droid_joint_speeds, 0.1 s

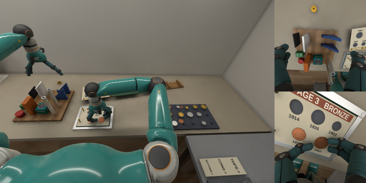R joints 120 39 -77 111 -85 88 -19, 401 22 20, 0 -2 -100, 45 -89 2, 34, tips 0 -26 129, 12 25 131, -12 25 130. L joints 133 72 -87 63 -74 103 -69, 608 351 189, 0 0 -100, 0 -100 0, 126, tips 0 88 137, 12 -87 138, -12 -87 138. Torso joints 354. Base. Camera -30 -130 651, 72 -8 -68, -6 -100 6

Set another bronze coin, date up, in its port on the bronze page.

[-0.03, 0.00, 0.05, 0.02, -0.02, 0.04, -1.03, 0.73, 0.000, 0.000, 0.000, 0.000, 0.000, 0.000, 0.000, 0.000, 0.000, 0.00, 0.00, 0.00, 0.00, 0.00, 0.00, 0.00, 0.00, 0.000, 0.000, 0.000, 0.000, 0.000, 0.000, 0.000, 0.000, 0.000, 0.000, 0.000, 0.000, 0.00]
